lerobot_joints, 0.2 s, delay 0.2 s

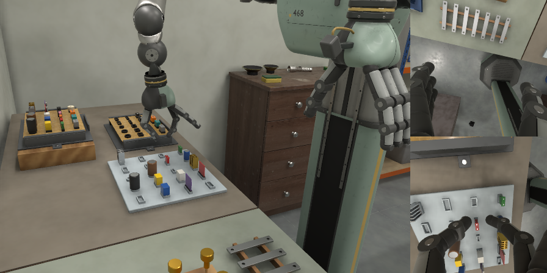R joints 92 42 -114 107 -71 1 -18, 454 -224 77, -11 1 -99, -98 15 11, 21, tips 0 -20 145, 23 102 130, 0 19 147, -23 102 129. L joints 141 59 -134 132 -76 19 -115, 399 312 272, 0 1 -100, 0 -100 -1, 126, tips 0 76 145, 23 -74 147, 0 -74 147, -23 -74 147. Torso joints 791. Base. Camera 860 598 433, -52 -77 -37, -84 55 3
{"right_j1.pos": 92.3, "right_j2.pos": 42.5, "right_j3.pos": -113.7, "right_j4.pos": 107.1, "right_j5.pos": -70.6, "right_j6.pos": 0.9, "right_j7.pos": -17.9, "right_grip.pos": 17, "right_thumb_x.pos": 0.0, "right_thumb_y.pos": -20.1, "right_thumb_z.pos": 144.6, "right_index_x.pos": 23.0, "right_index_y.pos": 101.8, "right_index_z.pos": 129.6, "right_middle_x.pos": 0.0, "right_middle_y.pos": 18.6, "right_middle_z.pos": 146.8, "right_ring_x.pos": -23.0, "right_ring_y.pos": 102.2, "right_ring_z.pos": 129.4, "left_j1.pos": 141.0, "left_j2.pos": 59.3, "left_j3.pos": -134.1, "left_j4.pos": 131.5, "left_j5.pos": -76.3, "left_j6.pos": 18.8, "left_j7.pos": -115.2, "left_grip.pos": 100, "left_thumb_x.pos": 0.0, "left_thumb_y.pos": 75.7, "left_thumb_z.pos": 144.9, "left_index_x.pos": 23.0, "left_index_y.pos": -74.1, "left_index_z.pos": 146.5, "left_middle_x.pos": 0.0, "left_middle_y.pos": -74.1, "left_middle_z.pos": 146.5, "left_ring_x.pos": -23.0, "left_ring_y.pos": -74.1, "left_ring_z.pos": 146.5, "t1.pos": 790.7, "forward.pos": 0.0, "left.pos": 0.0, "turn_left.pos": 0.0}

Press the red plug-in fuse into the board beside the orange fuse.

{"right_j1.pos": 88.0, "right_j2.pos": 35.6, "right_j3.pos": -113.2, "right_j4.pos": 102.1, "right_j5.pos": -68.1, "right_j6.pos": -1.1, "right_j7.pos": -15.7, "right_grip.pos": 17, "right_thumb_x.pos": 0.0, "right_thumb_y.pos": -20.0, "right_thumb_z.pos": 144.7, "right_index_x.pos": 23.0, "right_index_y.pos": 102.0, "right_index_z.pos": 129.3, "right_middle_x.pos": 0.0, "right_middle_y.pos": 18.5, "right_middle_z.pos": 146.8, "right_ring_x.pos": -23.0, "right_ring_y.pos": 102.1, "right_ring_z.pos": 129.3, "left_j1.pos": 140.9, "left_j2.pos": 59.3, "left_j3.pos": -134.1, "left_j4.pos": 131.6, "left_j5.pos": -76.2, "left_j6.pos": 18.6, "left_j7.pos": -115.1, "left_grip.pos": 100, "left_thumb_x.pos": 0.0, "left_thumb_y.pos": 75.8, "left_thumb_z.pos": 144.9, "left_index_x.pos": 23.0, "left_index_y.pos": -74.1, "left_index_z.pos": 146.5, "left_middle_x.pos": 0.0, "left_middle_y.pos": -74.1, "left_middle_z.pos": 146.5, "left_ring_x.pos": -23.0, "left_ring_y.pos": -74.1, "left_ring_z.pos": 146.5, "t1.pos": 792.7, "forward.pos": 0.1, "left.pos": -0.1, "turn_left.pos": 0.0}
